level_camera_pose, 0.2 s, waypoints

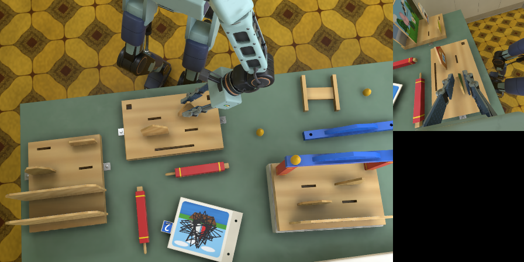R -21 1087 356, -63 78 -7, -12 -1 99, 28. Camera 1194, 0 97 25, 100 0 0
R495772339437578493488499599028

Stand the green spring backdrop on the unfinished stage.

R495772339437578493487499599027
